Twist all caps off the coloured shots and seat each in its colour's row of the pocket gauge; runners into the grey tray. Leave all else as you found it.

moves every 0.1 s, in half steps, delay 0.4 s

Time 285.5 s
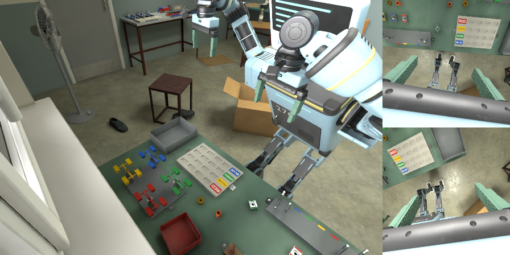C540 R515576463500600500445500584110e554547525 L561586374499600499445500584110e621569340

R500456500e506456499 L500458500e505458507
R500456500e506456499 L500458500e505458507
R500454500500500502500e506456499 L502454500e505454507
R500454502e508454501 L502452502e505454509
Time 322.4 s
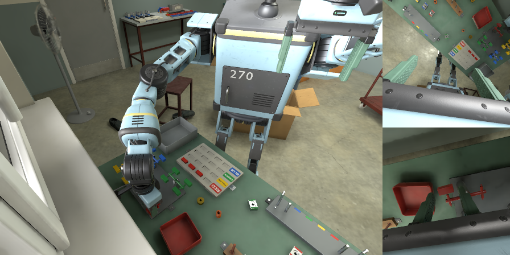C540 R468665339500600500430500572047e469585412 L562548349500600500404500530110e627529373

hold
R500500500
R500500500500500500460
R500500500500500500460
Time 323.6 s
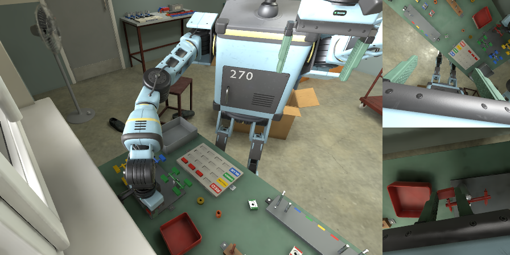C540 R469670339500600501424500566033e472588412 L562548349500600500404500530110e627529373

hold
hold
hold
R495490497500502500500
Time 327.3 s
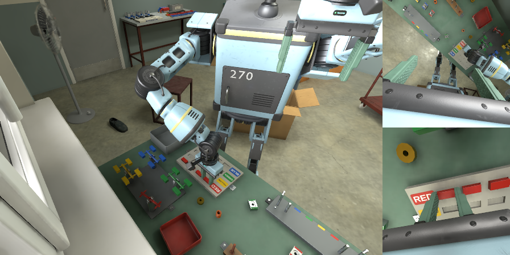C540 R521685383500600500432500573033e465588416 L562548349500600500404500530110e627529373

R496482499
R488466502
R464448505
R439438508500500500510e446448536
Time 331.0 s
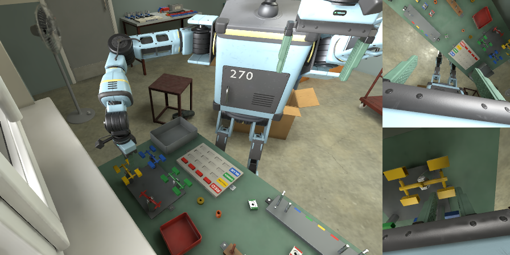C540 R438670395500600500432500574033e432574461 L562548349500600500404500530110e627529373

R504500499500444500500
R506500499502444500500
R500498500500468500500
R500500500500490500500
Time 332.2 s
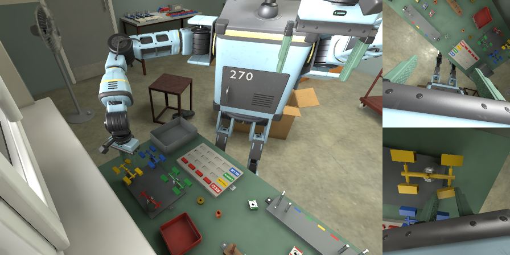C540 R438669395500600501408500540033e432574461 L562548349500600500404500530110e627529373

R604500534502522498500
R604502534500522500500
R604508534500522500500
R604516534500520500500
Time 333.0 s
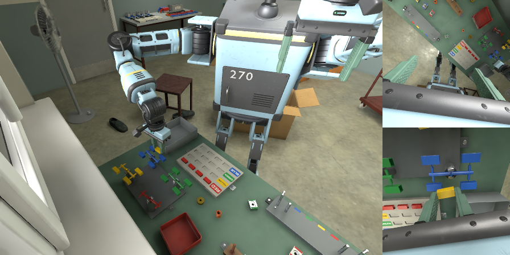C540 R472663407500600500422499562033e431573463 L562548349500600500404500530110e627529373

R570550525500506500500
R547552516e527538464
R521544507e517526479
R506530503e509516493
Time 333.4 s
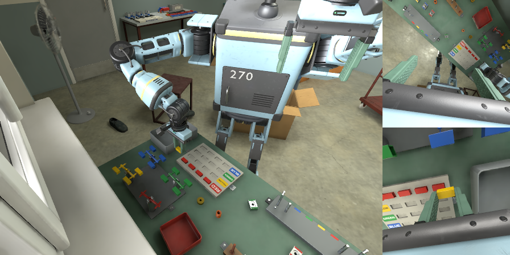C540 R493671415500600501430500572033e435580452 L562548349500600500404500530110e627529373

R500516502e502510500
R498502498
hold
hold
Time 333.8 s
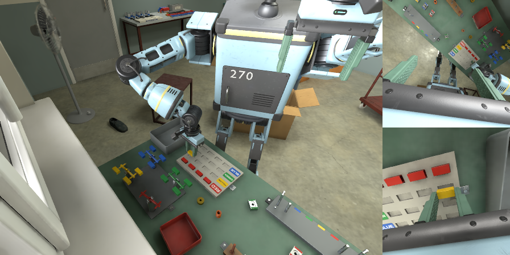C540 R504681418500600500432500574033e441589443 L562548349500600500404500530110e627529373

R500502500
R502506500
R500508500
R498508498
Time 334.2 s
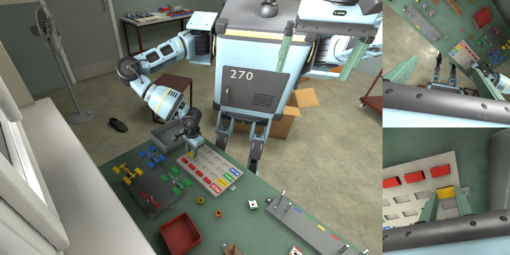C540 R504683419500600501432500574033e441590443 L562548349500600500404500530110e627529373

R500508500
R502508500
hold
R500502500
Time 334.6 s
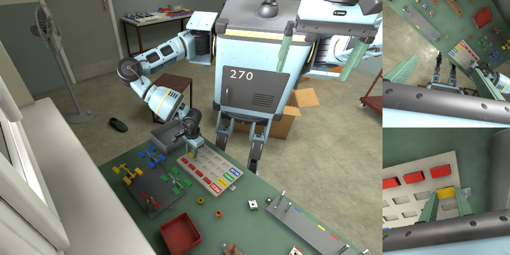C540 R504684419500600501432500574033e442591443 L562548349500600500404500530110e627529373

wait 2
R500502500500500500510
R500502500500498500505
hold
R500500500500500500500
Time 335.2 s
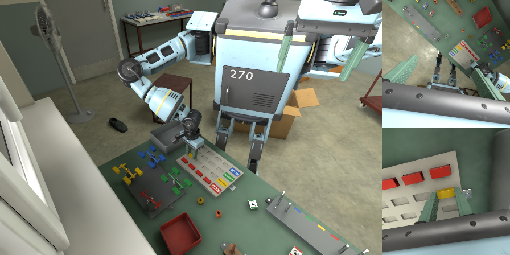C540 R504685419500600500432500574033e442592443 L562548349500600500404500530110e627529373

R498490498
R494474499
R479456491
R451444479e474448528
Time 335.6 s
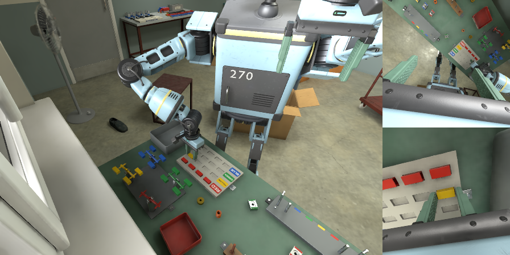C540 R504686419500600501432500573038e442592443 L562548349500600500404500530110e627529373

R429440467500498500509
R420442465500496500500
R416446463500496500500
R412454462502496500500
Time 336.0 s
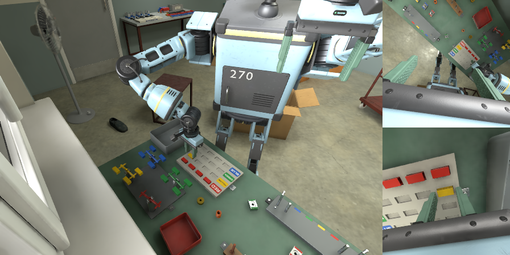C540 R502680418500600500432500573038e440588445 L562548349500600500404500530110e627529373

R410464460502496500500
R405478458500496500500e493480525
R403490459500496500500e496486515
R403498459500496502500e499494506
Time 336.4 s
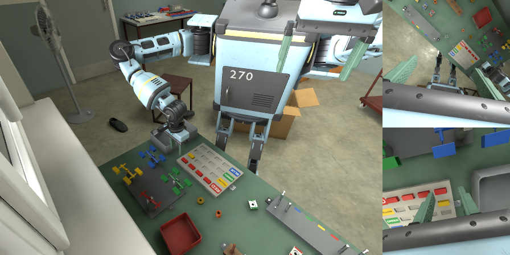C540 R486668410500600500430500572047e434577455 L562548349500600500404500530110e627529373

R403502459500494502500e500500498
R403498457e503500492
R403502459500496500500e504504483
R403498457498496500500e507504477
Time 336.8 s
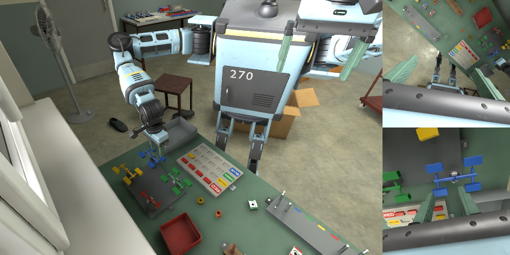C540 R465662401501600501428500570047e432573462 L562548349500600500404500530110e627529373

R412502462500496502500
R427502466498496502500
R449512479
R470514488
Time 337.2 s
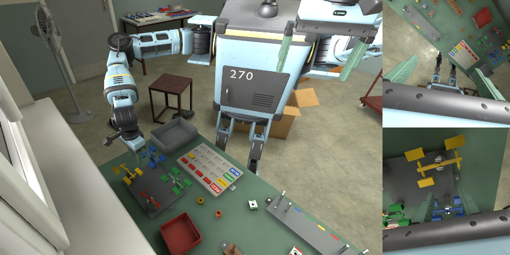C540 R444662392501600501426500567047e432573460 L562548349500600500404500530110e627529373

R489512495
R498506500500500500500
R500502500
hold
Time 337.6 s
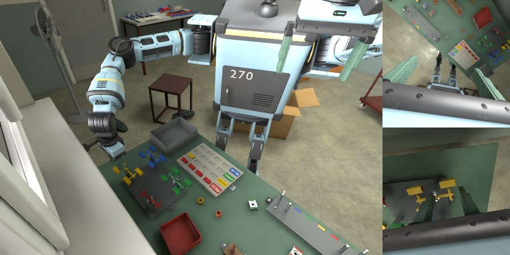C540 R428664385500600500424500565047e434575454 L562548349500600500404500530110e627529373

hold
R500512500
R498524500
R498526500
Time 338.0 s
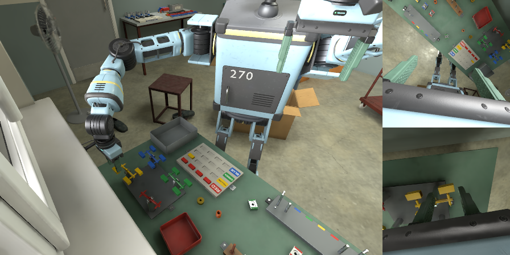C540 R427665384500600500424500565047e435576453 L562548349500600500404500530110e627529373

R500516500
R502508500
hold
hold
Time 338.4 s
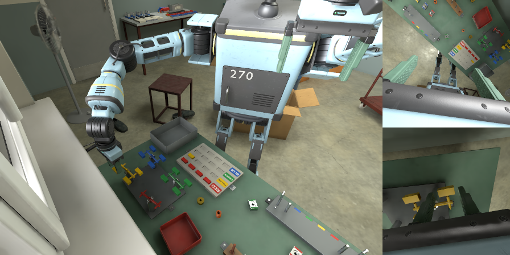C540 R427669384500600500424500565047e435578452 L562548349500600500404500530110e627529373

R498500500500500500460
R498500500500500500460
R500500500500500500460
hold
R500500500500504500500
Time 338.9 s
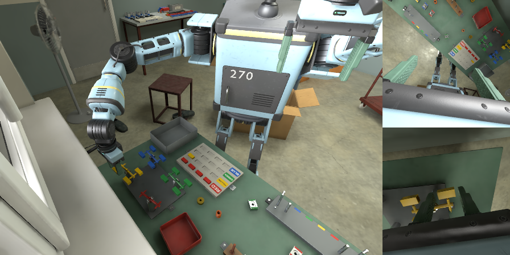C540 R427670384500600500424500565047e436579452 L562548349500600500404500530110e627529373

R500500500500524500500
R500500500500544500500e499494496
R499500496498556500500
R499500494498554500500
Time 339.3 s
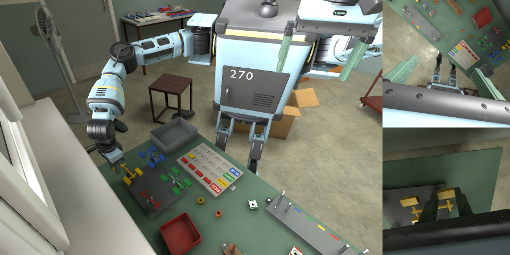C540 R427670384500600500424500565033e436579452 L562548349500600500404500530110e627529373

R500500500500534500500
hold
hold
hold
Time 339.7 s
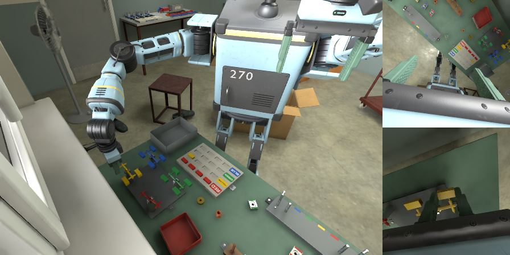C540 R427670384501600500445500583033e435578451 L562548349500600500404500529110e627529373

R497490494500498500500
R497478492500496500500
R516466500500494500500
R544462510500492500500
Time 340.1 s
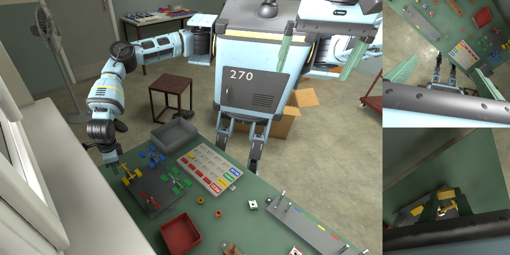C540 R427670384501600500458500591033e435578451 L562548349500600500404500530110e627529373

R573474520500490500500e491476521
R595492527502490500500e494482517
R603500530502490500500e496490513
R605500530500488500500e497494506
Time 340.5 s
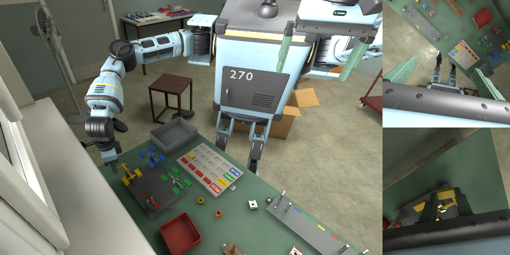C540 R428666383500600500456500590033e435576452 L562548349500600500404500530110e627529373

R605500530500486498500e500496500
R605500530500486498500e505498489
R605500530500488500500e507498481
R605504532502488500500e510504472
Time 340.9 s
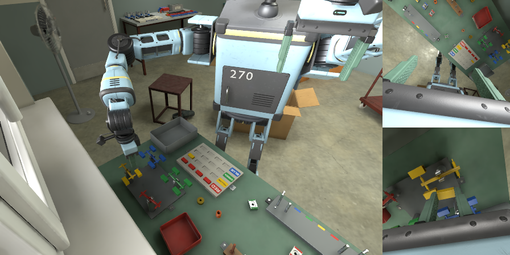C540 R446662389500600500449500586033e433573456 L562548349500600500404500530110e627529373

R603510530502488500500e513508464
R601518531500490500500e518514455
R599530531500490500500e525522448
R597538529500492498500e532530441
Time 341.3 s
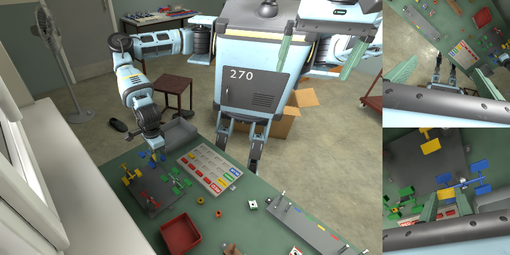C540 R469662396500600500441500581033e434572455 L562548349500600500404500530110e627529373

R597542527500494498500
R590546526
R569548519
R544552514
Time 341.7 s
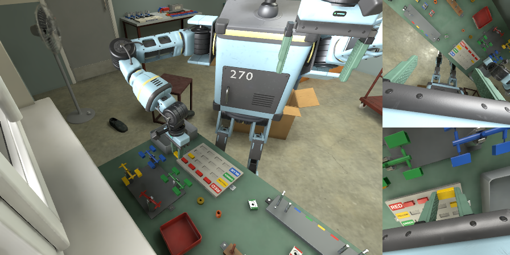C540 R491666403500600501434499576033e438575445 L562548349500600500404500529110e627529373

R521544507
R504530501
hold
R500504500
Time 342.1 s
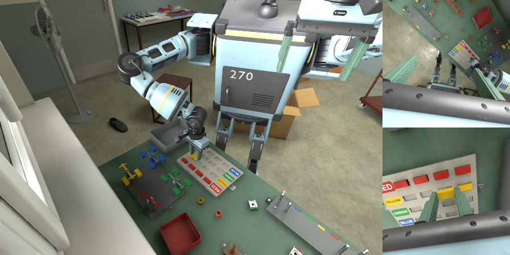C540 R510676408500600501433500574033e446584433 L562548349500600500404500530110e627529373

hold
hold
R498502500
R498506500
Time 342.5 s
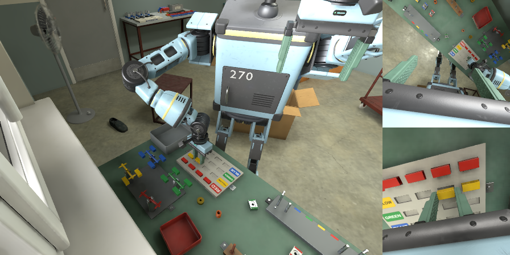C540 R513683409501600500433500574033e449590431 L562548349500600500404500530110e627529373

R498508500e503498495
R498508500
R500508500
R500508502
R500504500
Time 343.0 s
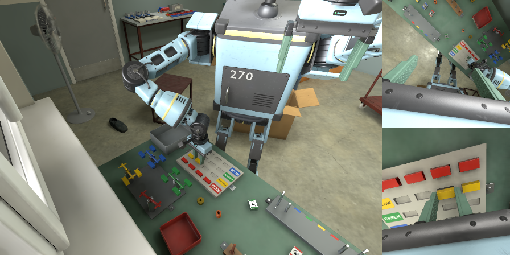C540 R512684409501600501433500574033e449590432 L562548349500600500404500530110e627529373

hold
hold
R500500500500500500510
R500500500500500500505
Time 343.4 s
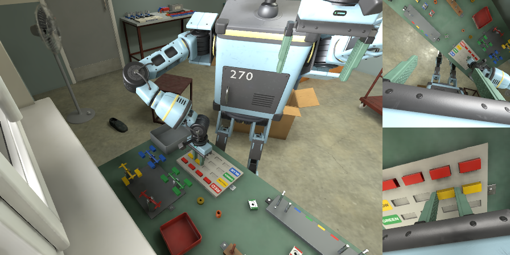C540 R512685409501600501433500574033e450590431 L562548349500600500404500530110e627529373

hold
hold
R500498500
R498486498
R491468495
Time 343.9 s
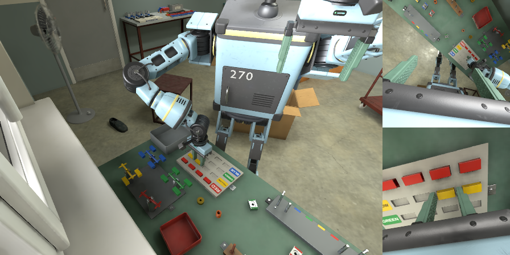C540 R512685409501600501433500574038e450590431 L562548349500600500404500530110e627529373

R468452486
R444444475500500500509
R429442467
R423446466e469448541
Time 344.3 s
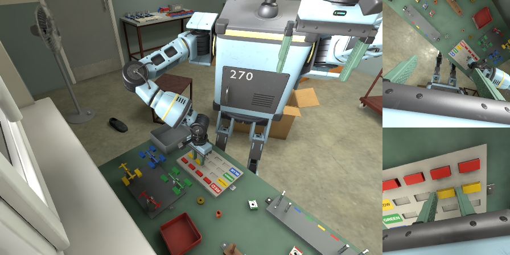C540 R512683409501600500433500574038e449590431 L562548349500600500404500530110e627529373

R418450465
R418454463
R414468461
R410482460500498500500
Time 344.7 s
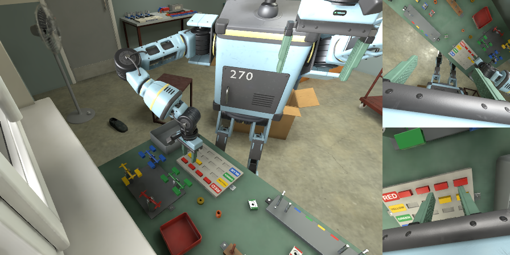C540 R499671403501600500433500574047e443581438 L562548349500600500404500530110e627529373

R407492458
R407498458e495494509
R408500460
R412500462
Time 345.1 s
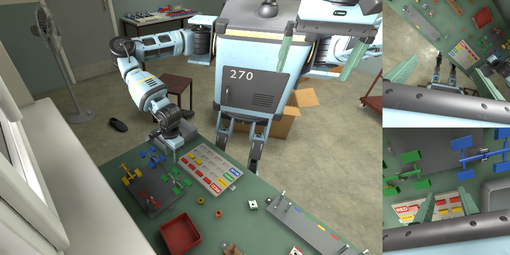C540 R481663395501600500432500574047e437573447 L562548349500600500404500530110e627529373

R425502466
R442508474
R466512485
R485514492
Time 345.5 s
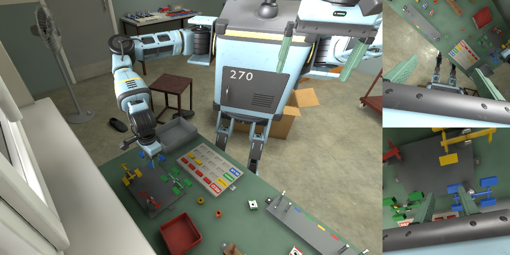C540 R461663386501600500432500573047e436572450 L562548349500600500404500529110e627529373

R496510499
hold
hold
R500512500
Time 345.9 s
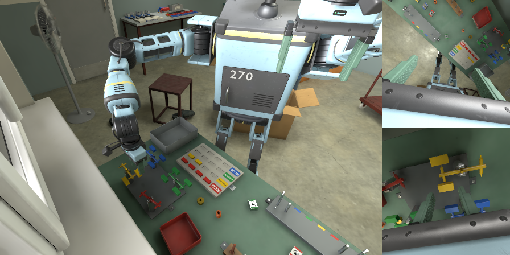C540 R450664381501600500432500573047e436574448 L562548349500600500404500530110e627529373

R500522500
R500522498
R500514498
R500508500
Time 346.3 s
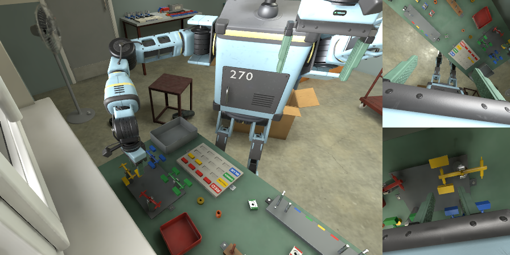C540 R450665381501600500432500573047e436575448 L562548349500600500404500530110e627529373

hold
hold
R500500500500502500460
R500500500500502500460
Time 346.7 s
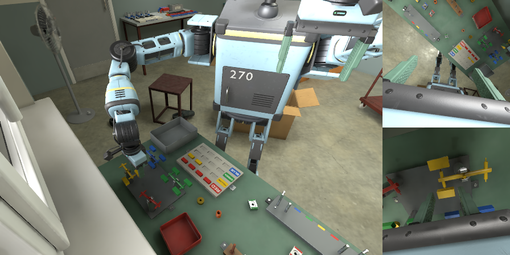C540 R450670381501600500432500573047e437577447 L562548349500600500404500530110e627529373

R500500500500500500460
R500500500500498500466
R500500500500504500500
R500500500500524500500e503494495
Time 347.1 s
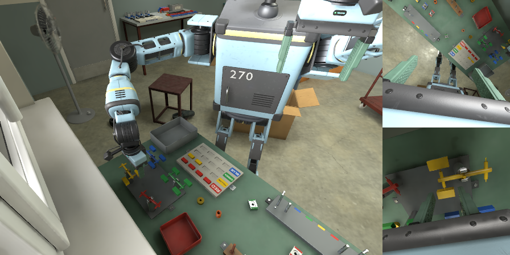C540 R450670381501600500433500574039e437577447 L562548349500600500404500530110e627529373

R500500500500544500500
R500500502502554500500
R503502508504554499500
R500500502502534500500
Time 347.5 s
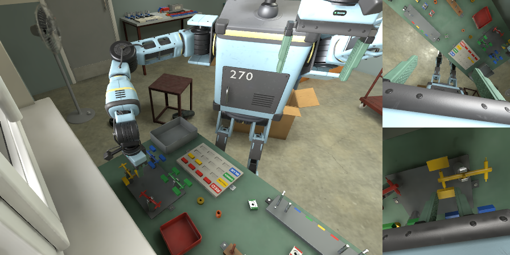C540 R450670381501600500435500576033e437577447 L562548349500600500404500530110e627529373

R500502500500512500500
hold
hold
R505490505500498500500
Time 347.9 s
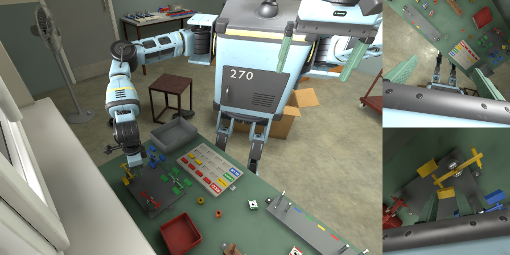C540 R450669381500600500466500594033e438576447 L562548349500600500404500530110e627529373

R511478509500494500500
R534468511500490500500
R559466516500486500500e497476505
R586478521500484500500e501480494
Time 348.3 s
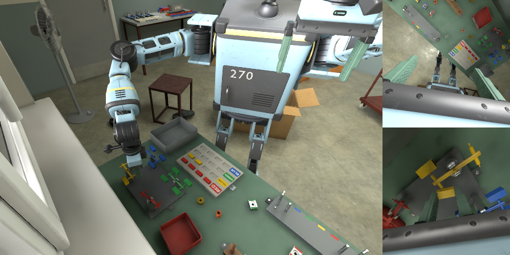C540 R450669381500600500468500595033e438576447 L562548349500600500404500530110e627529373

R602492524502482500500e506490483
R609500527502480500500e513496474
R609500527500478500500e516498468
R611506527500480498500e521504461
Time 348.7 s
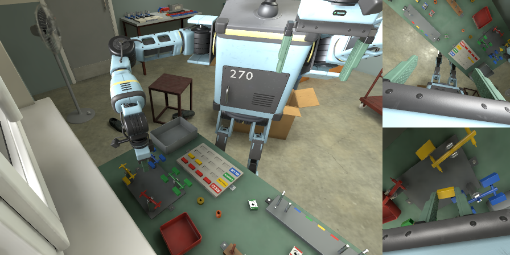C540 R460663384500600500460500592033e436573449 L562548349500600500404500530110e627529373

R611518529502480498500e528514452
R606524526500482500500e537518444
R603536526500484500500e544528441
R601544527500486500500e548538441
